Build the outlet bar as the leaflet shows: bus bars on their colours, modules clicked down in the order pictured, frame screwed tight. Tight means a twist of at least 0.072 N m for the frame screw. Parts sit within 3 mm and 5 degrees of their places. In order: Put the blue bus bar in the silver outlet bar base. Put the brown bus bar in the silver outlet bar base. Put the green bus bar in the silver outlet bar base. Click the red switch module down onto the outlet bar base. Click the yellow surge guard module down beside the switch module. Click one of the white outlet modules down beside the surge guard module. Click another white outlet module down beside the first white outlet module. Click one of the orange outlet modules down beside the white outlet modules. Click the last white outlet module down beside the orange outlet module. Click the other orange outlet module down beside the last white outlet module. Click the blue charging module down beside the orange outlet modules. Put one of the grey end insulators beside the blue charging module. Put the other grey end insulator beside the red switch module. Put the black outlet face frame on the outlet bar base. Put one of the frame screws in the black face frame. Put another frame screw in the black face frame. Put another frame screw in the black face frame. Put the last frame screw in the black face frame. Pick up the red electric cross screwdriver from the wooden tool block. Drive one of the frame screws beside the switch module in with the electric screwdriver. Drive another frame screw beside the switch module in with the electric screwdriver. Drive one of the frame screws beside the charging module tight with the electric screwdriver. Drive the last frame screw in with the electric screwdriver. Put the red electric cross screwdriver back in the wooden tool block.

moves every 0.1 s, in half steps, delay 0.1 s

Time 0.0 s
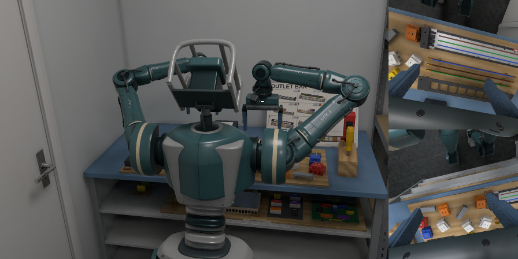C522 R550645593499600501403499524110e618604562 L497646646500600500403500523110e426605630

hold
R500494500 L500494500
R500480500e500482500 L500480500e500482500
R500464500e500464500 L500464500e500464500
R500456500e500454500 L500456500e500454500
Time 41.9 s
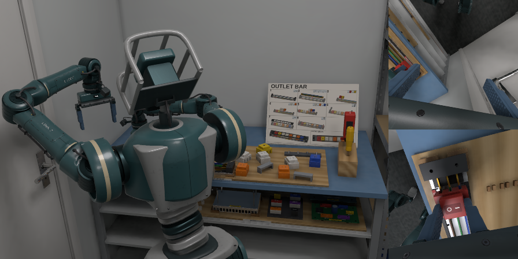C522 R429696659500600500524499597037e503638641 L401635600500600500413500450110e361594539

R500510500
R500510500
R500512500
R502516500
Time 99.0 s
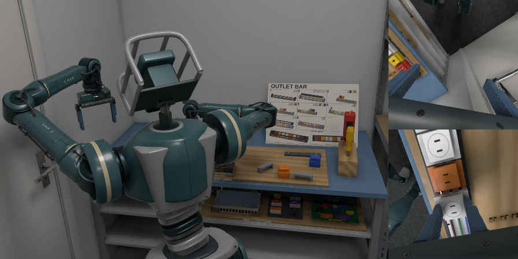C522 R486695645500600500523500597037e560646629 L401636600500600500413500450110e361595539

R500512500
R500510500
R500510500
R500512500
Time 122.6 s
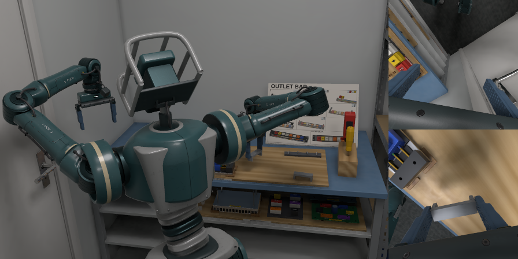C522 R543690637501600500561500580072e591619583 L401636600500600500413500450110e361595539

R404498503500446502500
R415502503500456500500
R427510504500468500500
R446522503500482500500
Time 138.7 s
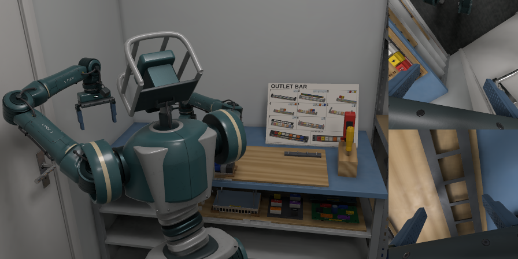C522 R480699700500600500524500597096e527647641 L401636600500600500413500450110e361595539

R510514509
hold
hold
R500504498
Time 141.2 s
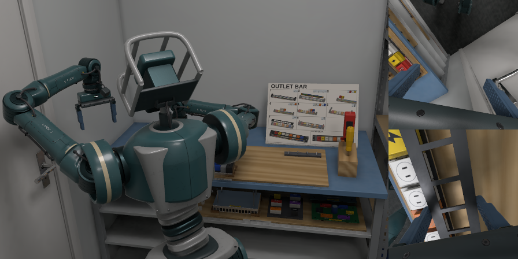C522 R471695658500600501524499597076e543650637 L401636600500600500413500450110e361595539

R484508434
R491506461
hold
hold
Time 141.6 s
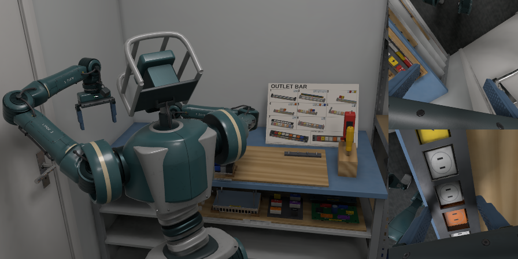C522 R469696649500600501524499597076e543652637 L401636600500600500413500450110e361595539

hold
R498502500
R498504500
R498508500
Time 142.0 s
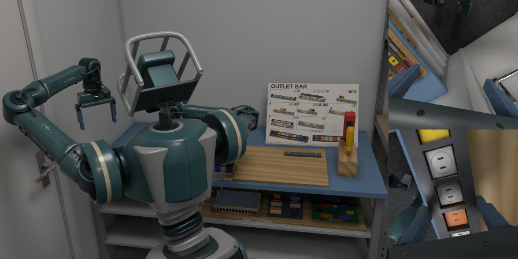C522 R469697649500600501524499597076e543652637 L401636600500600500413500450110e361595539

R500510500
R500510498
R500510500
R500510500
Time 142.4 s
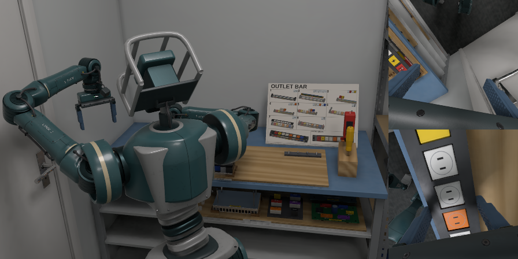C522 R469699649500600501524499597076e543653636 L401636600500600500413500450110e361595539

R500510500
R500510500
R500508500
hold
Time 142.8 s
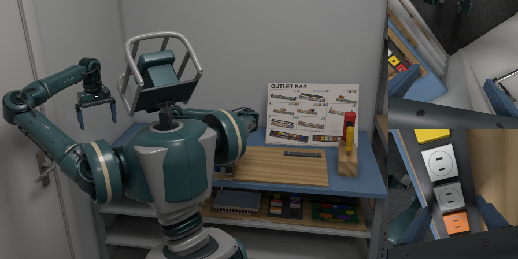C522 R469701649500600501524499597076e543653636 L401635600500600500413500450110e361595539

R500498500
hold
hold
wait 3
R500500500498500500517
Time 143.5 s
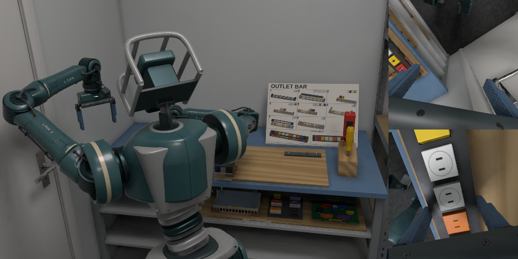C522 R469700649500600501524499597076e543653636 L401636600500600500413500450110e361595539

hold
hold
hold
R500488500
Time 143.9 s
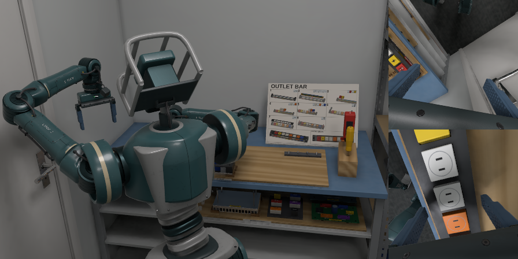C522 R469700649500600500524500597093e543653636 L401636600500600500413500450110e361595539

R500462500
R526456504502500500460
R576476511500500500460
R617496519500500500460
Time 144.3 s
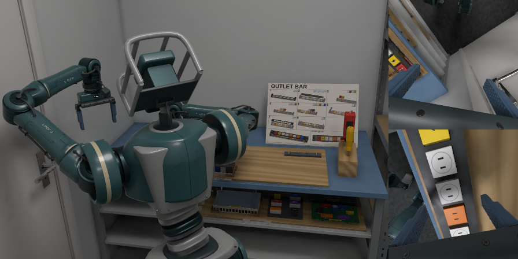C522 R472694650500600501524499597085e549650635 L401636600500600500413500450110e361595539

R631500521500500500460
R629498520500500500460
R629498520498500500460
R628500522500500500467
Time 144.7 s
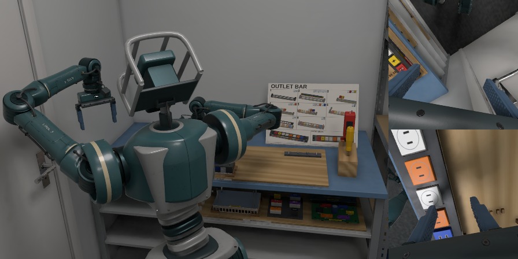C522 R499694654500600500524500597049e571645621 L401636600500600500413500450110e361595539

R630500523
R630498523
R628498522
R628500522
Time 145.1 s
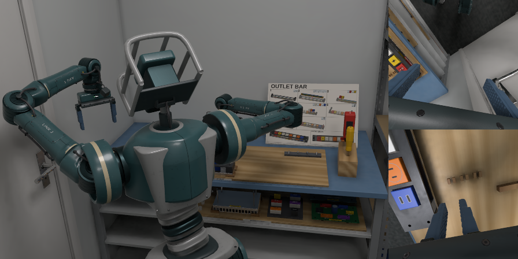C522 R527694659500600501524500597020e584637605 L401636600500600500413500450110e361595539

R629500520
R630500523
R630498523e518488461
R628500522
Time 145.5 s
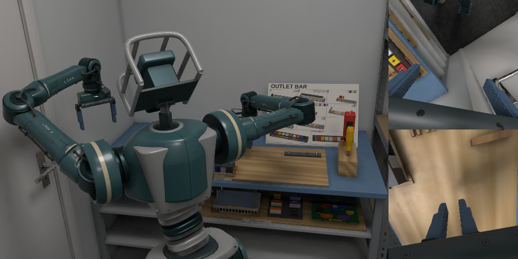C522 R555694663500600500524500597020e589631595 L401636600500600500413500450110e361595539

R627500522
R619508520
R605520518
R585532515
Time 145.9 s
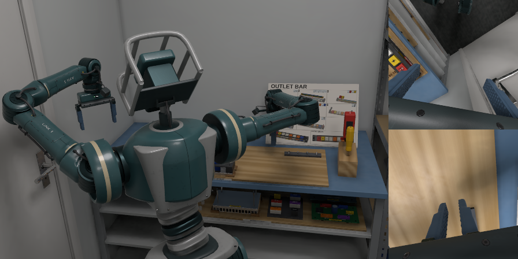C522 R580695667499600500524500597020e590631593 L401636600500600500413500450110e361595539

R565536512
R539530508
R517514504500500498500
R504504501
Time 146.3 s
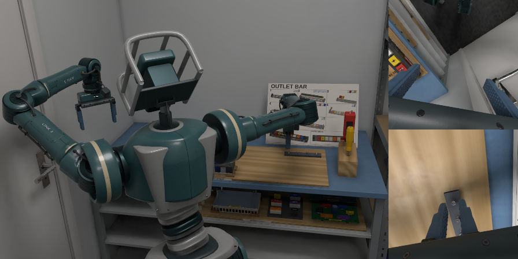C522 R592701669499600500524500597020e589632595 L401636600500600500413500450110e361595539

hold
hold
R499514498500500500497
R499526498500500500497
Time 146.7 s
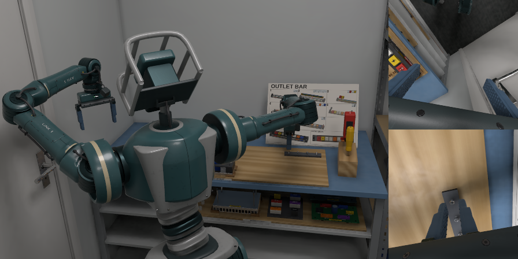C522 R592702669500600500524500597017e589632595 L401636600500600500413500450110e361595539

R499526498
R500514500
hold
hold
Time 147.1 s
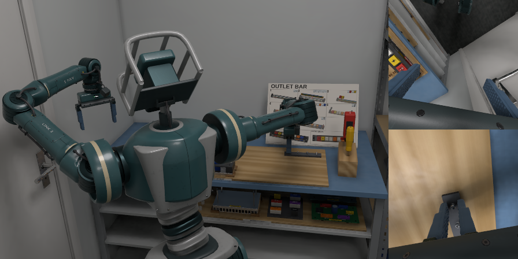C522 R592706669500600500524500597017e589632596 L401636600500600500413500450110e361595539

R500500500500500500483
hold
hold
hold
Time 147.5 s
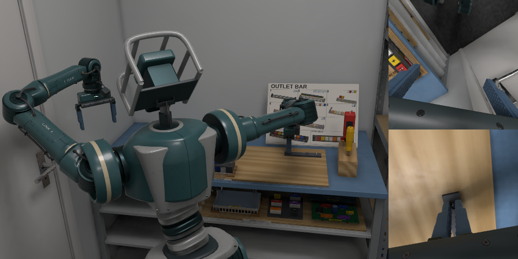C522 R592706669500600500524500597008e589632596 L401636600500600500413500450110e361595539

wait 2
R500490500
R500476500
R500458500
R494448499
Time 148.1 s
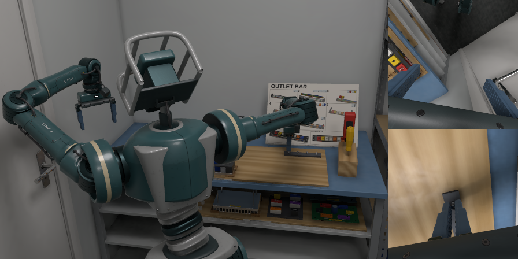C522 R592701669500600500524500597008e589631595 L401636600500600500413500450110e361595539

R465442485
R431442470e511488466
R405458459e511490466
R394478455e508496475
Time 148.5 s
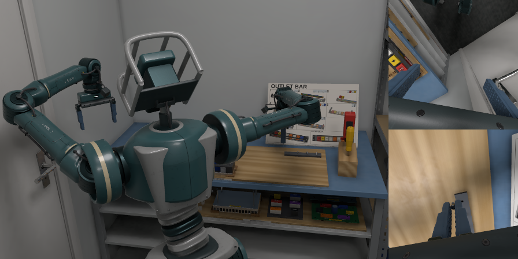C522 R580690664501600501524499597008e591629589 L401636600500600500413500450110e361595539

R390494454
R388500453
R386502453
R388502453
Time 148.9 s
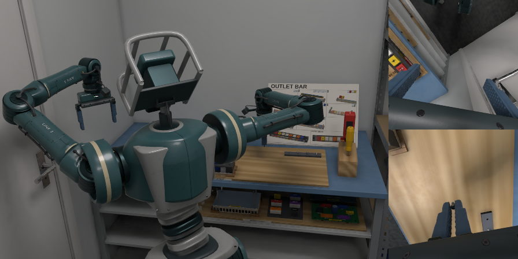C522 R560689656501600501524499597008e592628587 L401636600500600500413500450110e361595539

R390504454
R396504455
R407506460
R420512465
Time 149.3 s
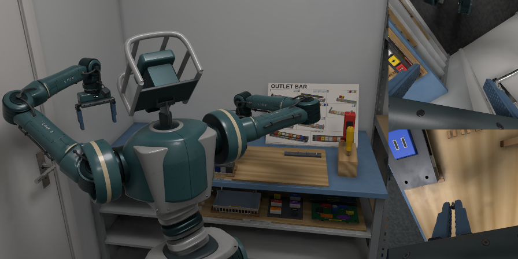C522 R535689645501600501524499597008e590630593 L401636600500600500413500450110e361595539

R437520472
R452524479
R474518489
R491508496
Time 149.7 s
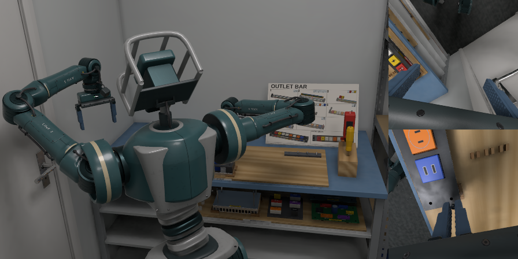C522 R525693641500600500524500597008e587633599 L401636600500600500413500450110e361595539

hold
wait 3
R501502502
R501506502
R502510500
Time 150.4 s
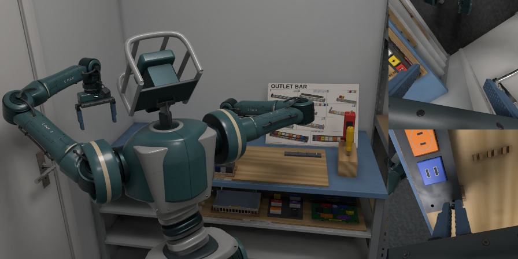C522 R525694641500600500524500597008e587632599 L401636600500600500413500450110e361595539

R500512500
R500512498
R500512500
R500512500
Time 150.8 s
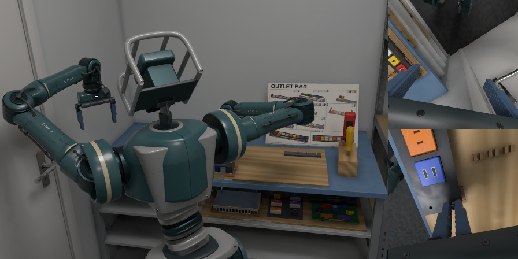C522 R525696641500600500524500597008e587633599 L401636600500600500413500450110e361595539

R500512500
R500508500
R500500500
hold
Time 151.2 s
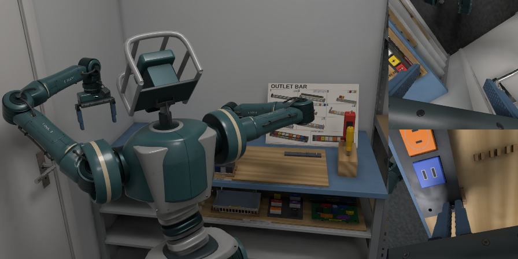C522 R525698641500600501524499597008e587633599 L401636600500600500413500450110e361595539

hold
hold
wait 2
R500500500500500500511
hold
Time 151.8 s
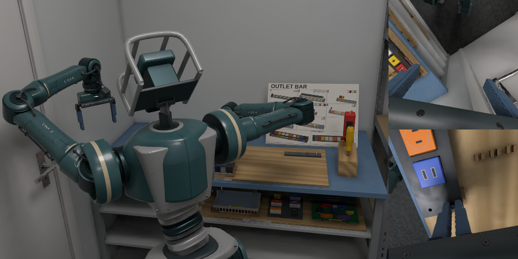C522 R525698641500600500524499597008e587633599 L401636600500600500413500450110e361595539

hold
hold
R502492500
R502476500
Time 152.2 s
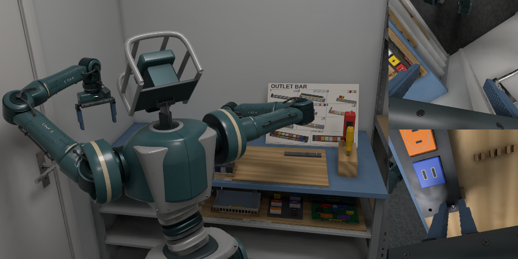C522 R525697641500600500524500597019e587633599 L401636600500600500413500450110e361595539

R517466506
R561480522
R600494536
R620502539
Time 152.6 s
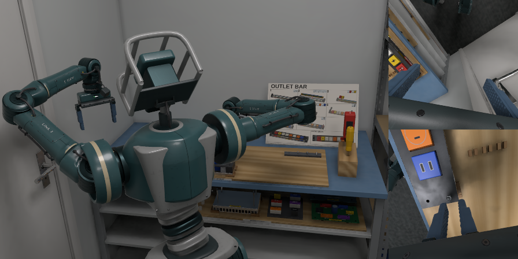C522 R534693644500600500524500597019e590629592 L401636600500600500413500450110e361595539

R622502541
R622502541e508490469
R621500543e504496483
R623500544e502500492
